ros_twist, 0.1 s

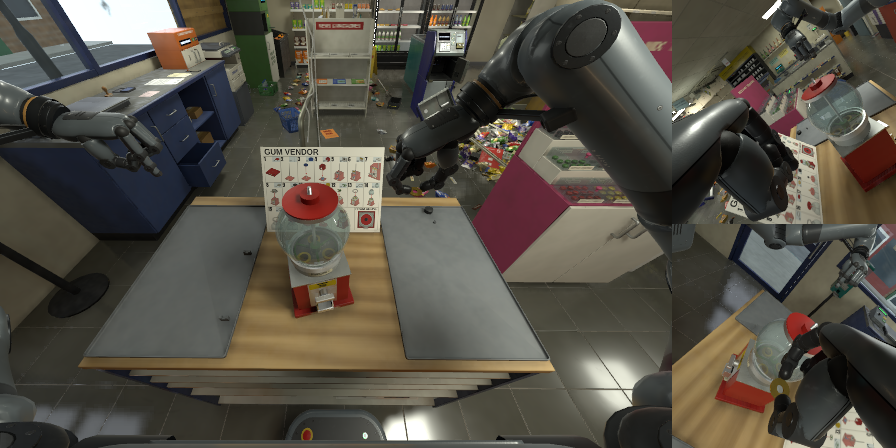R 447 -135 385, 0 1 -100, -1 100 1, 8, tips 17 28 108, 25 60 109, 6 45 65, -13 42 58. L 519 361 383, 9 -40 -91, -19 89 -41, 0, tips 24 -44 81, 23 -47 124, 6 -44 75, -13 -41 67. Base. Head 0 46. Camera 130 0 627, 70 0 -72, 0 -100 0

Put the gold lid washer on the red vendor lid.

right_twist: {linear: {x: -0.002, y: 0.197, z: -0.017}, angular: {x: -0.08, y: 0.04, z: -0.08}}
right_gripper: {position: 0.000}
right_thumb: {thumb_x: 0.000, thumb_y: 0.000, thumb_z: 0.000}
right_index: {index_x: 0.000, index_y: 0.000, index_z: 0.000}
right_middle: {middle_x: 0.000, middle_y: 0.000, middle_z: 0.000}
right_ring: {ring_x: 0.000, ring_y: 0.000, ring_z: 0.000}
left_twist: {linear: {x: 0.000, y: 0.000, z: 0.000}, angular: {x: 0.00, y: 0.00, z: 0.00}}
left_gripper: {position: 0.000}
left_thumb: {thumb_x: 0.000, thumb_y: 0.000, thumb_z: 0.000}
left_index: {index_x: 0.000, index_y: 0.000, index_z: 0.000}
left_middle: {middle_x: 0.000, middle_y: 0.000, middle_z: 0.000}
left_ring: {ring_x: 0.000, ring_y: 0.000, ring_z: 0.000}
cmd_vel: {linear: {x: 0.000, y: 0.000}, angular: {z: 0.00}}
head: {pan: 0.00, tilt: 0.00}
